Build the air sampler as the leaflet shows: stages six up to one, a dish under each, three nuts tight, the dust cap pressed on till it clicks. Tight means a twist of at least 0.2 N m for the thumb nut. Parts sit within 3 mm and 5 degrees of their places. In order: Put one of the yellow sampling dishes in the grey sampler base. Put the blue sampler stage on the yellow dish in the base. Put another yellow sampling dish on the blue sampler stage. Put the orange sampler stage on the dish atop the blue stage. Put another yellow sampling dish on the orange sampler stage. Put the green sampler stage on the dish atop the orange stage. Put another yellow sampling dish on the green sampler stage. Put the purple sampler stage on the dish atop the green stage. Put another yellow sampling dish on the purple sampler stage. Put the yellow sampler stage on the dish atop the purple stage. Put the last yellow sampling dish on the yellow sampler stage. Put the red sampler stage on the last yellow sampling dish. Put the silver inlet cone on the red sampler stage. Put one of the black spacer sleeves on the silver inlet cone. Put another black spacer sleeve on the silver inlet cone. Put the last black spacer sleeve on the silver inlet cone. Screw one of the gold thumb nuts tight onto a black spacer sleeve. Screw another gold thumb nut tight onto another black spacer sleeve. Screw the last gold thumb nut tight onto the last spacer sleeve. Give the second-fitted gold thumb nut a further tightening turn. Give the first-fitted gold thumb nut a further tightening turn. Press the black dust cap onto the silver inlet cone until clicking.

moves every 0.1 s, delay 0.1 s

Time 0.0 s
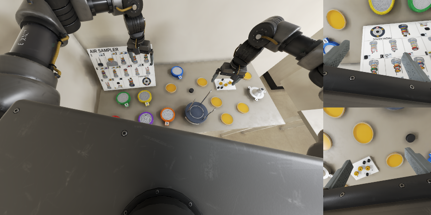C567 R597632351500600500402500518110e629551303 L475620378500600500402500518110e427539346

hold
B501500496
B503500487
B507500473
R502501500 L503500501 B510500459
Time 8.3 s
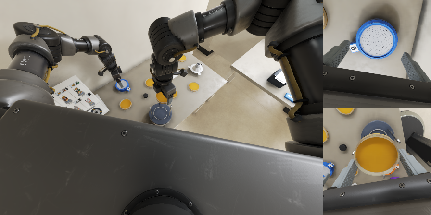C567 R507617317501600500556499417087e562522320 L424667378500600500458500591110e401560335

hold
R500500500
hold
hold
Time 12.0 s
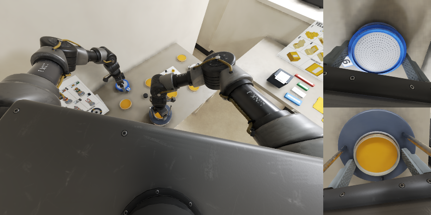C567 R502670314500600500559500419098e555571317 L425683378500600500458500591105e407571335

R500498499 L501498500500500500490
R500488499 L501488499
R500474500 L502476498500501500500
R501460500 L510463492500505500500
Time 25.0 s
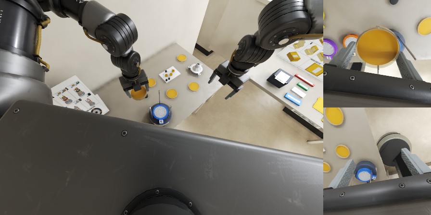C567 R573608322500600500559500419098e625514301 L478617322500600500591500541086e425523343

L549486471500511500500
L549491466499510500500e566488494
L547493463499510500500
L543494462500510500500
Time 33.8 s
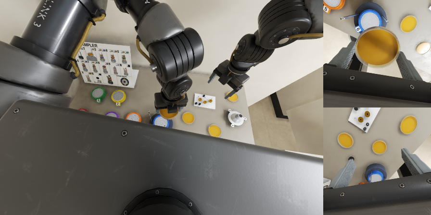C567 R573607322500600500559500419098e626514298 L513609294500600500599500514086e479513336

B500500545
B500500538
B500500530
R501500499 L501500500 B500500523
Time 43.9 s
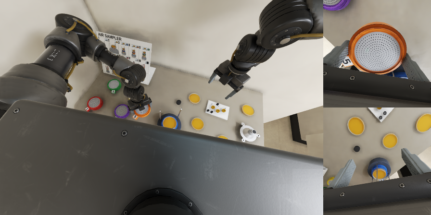C567 R573607322500600500559500419098e625514301 L475654315500600500590500543105e429557345

L510444508500507500500
L512445506499507500500
L516446503500506500500
L524451496500506500500
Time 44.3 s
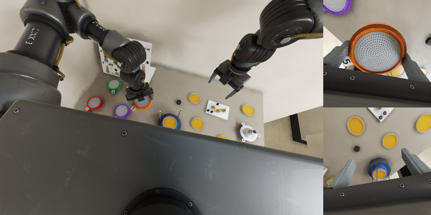C567 R573607322500600500559500419098e625514300 L478634318500600500594500535105e431536346

L532458488500507501500
L539472479499507501500
L544485472500507500500e558483494
L545496468500506500500e563493492
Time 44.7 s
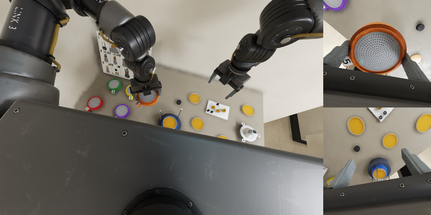C567 R573607322500600500559500419098e625514300 L488616316500600500597500526105e444521344

L545502466500506500500e564500490
L542506467499506500500e559506487
L538507469500506499500
L532507473500505499500
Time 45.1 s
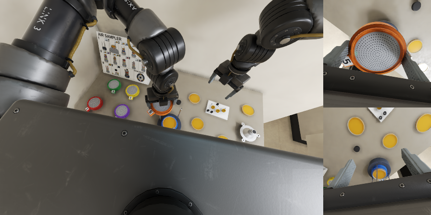C567 R573607322500600500559500419098e625514301 L507615303499600500599501517105e468520341

L525505479500504499500
L515503488
hold
hold
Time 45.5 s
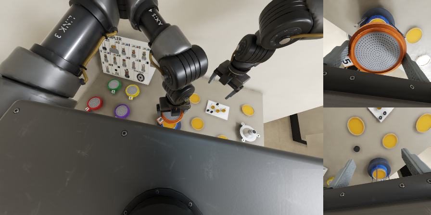C567 R573607322500600500559500419098e625514301 L517618295500600500599500512105e482523336

hold
hold
L500511500
L500525500
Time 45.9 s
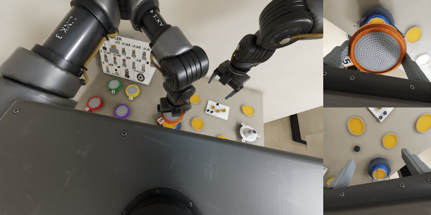C567 R573607322500600500559500419098e625514300 L518618294500600500599500511105e482523336

L500541500
L500550500
L500556500e508547500
L499557500
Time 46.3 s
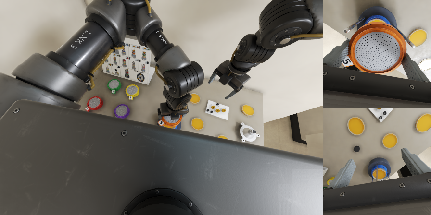C567 R573607322500600500559500419098e625514301 L518632294500600500599500511105e484536337

L499553500
L499546499
L500538499
L500529500e495530497
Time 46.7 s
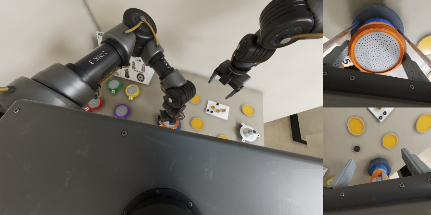C567 R573607322500600500559500419098e625514301 L518653294500600500599500511105e485554336

L500519500e493525498
L500512500e493519499
L499508500e496511499
L500506500e498507499
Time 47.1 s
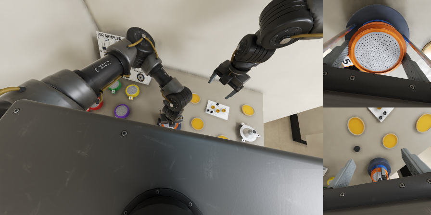C567 R573607322500600500559500419098e625514300 L518662294500600500599500511105e483565335

hold
hold
hold
L500501500500500500514
hold
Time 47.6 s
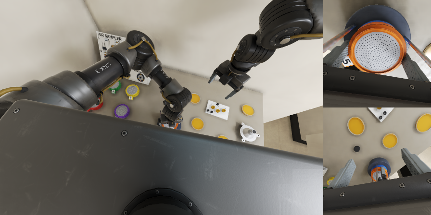C567 R573607322500600500559500419098e625514301 L518664294500600500599500511105e483566335

hold
L500500499
hold
hold
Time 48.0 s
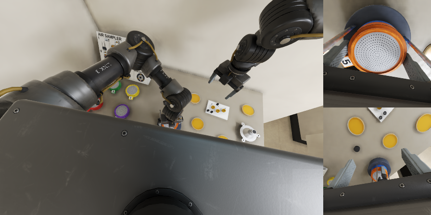C567 R573607322500600500559500419098e625514301 L518664294500600500599500511110e483566335

R499506497500499500504 L500492500
R498516494500498500500 L500480500
R497529489500496500500 L500464500
R497540485500495500500 L500451500
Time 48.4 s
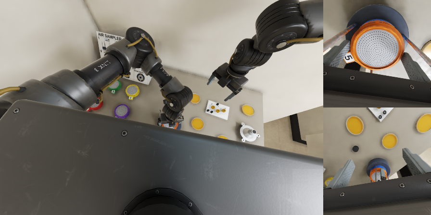C567 R573611321500600500560500420102e625516301 L518659294500600500599500511110e483564336

R496548482500494500500 L500442500e504449505
R495551480500494500500 L500439500e505433502
R495552479500493500500 L500438500e503430499
R495551480501493500500 L499438500e496435498
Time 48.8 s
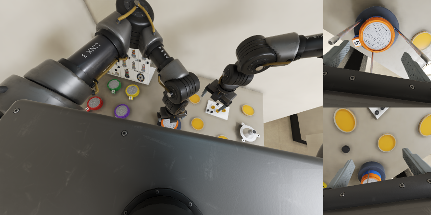C567 R571630313500600499566500425102e624530305 L518637294501600500599499511110e484545337

R496551480501494500500 L491447507499502501500
R495552480500494500500 L476463522499506501500
R495549482500494500500e494543501 L462481535500510500500
R495546484500494500500e494539499 L454492541500512500500
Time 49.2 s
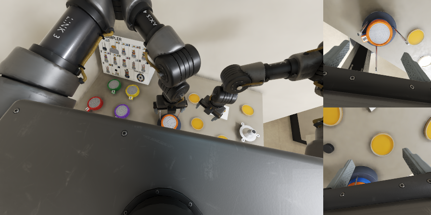C567 R569651306500600500573500432102e621548309 L512619300500600500600500506110e477524339

R495540485501495500500e495534498 L452500541500512500500
R496534486501496500500 L452507540500512501500
R499523490501497500500 L454513536500512501500
R500511495 L455519535500513500500
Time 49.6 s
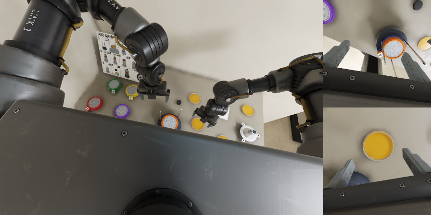C567 R568666300500600500577500436102e620562307 L494619315500600500599500489110e451523344

L455524534500513500500
L455526534500513500500e445520496
L455526534500512500500
L455526534501512500500
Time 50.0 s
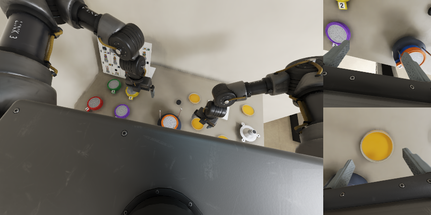C567 R568667299500600500578500437102e620565307 L476628328500600499596500472110e427531345

L455525533501513500500
L454524533501513500500
L455523534500513500500
L455524534500513500500
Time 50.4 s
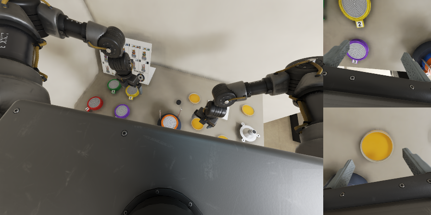C567 R568668299500600500578500437102e619565307 L460637340500600500591500458110e407539340

L455524534501513500500
L455525534501512500500
L456526534501512500500
L456527533501513501500
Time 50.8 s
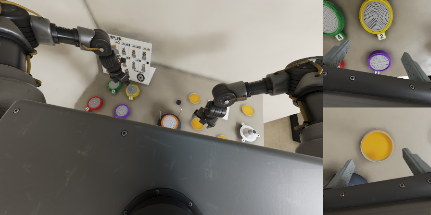C567 R568667299500600500578500437102e620565307 L440648355500600499581499442110e395544334

L456527533501513500500
L456526534501513500500
L457525533501512500500
L459523532500512500500
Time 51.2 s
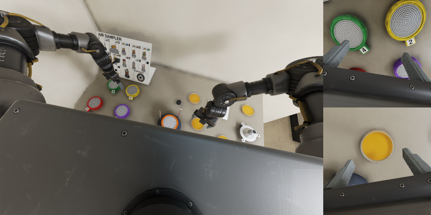C567 R568667299500600500578500437102e620565307 L422659367500600500570500428110e391550331

L464520528500511500500
L471516524501509500500e508517503
L480512516e505517501
L491505508501502500500
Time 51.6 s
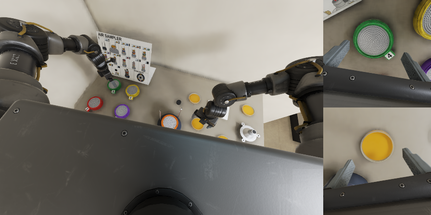C567 R568667299500600500578500437102e620564307 L408666378500600499560499420110e394556332

L498501502
hold
hold
hold
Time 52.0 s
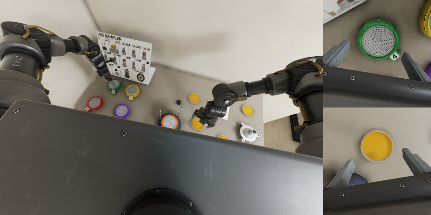C567 R568667299500600500578500437102e620564307 L407667379500600500559500419110e395558332

hold
R499510499
R499521499
R499529498
R500530499e499526491
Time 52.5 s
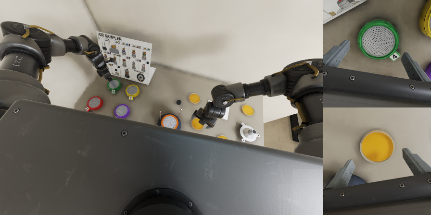C567 R568671299500600500578500437102e619568306 L407667379500600500559500419110e395558332

R499526499e502527488
R500520500500500500500e502522489
R500511500
hold
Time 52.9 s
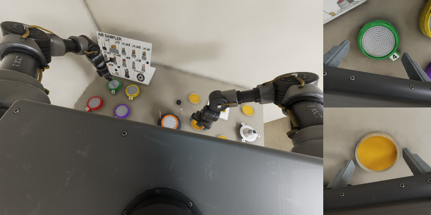C567 R568681299500600500578500437102e619577302 L407667379500600500559500419110e395558332

hold
R500499500500500500482
hold
hold
hold
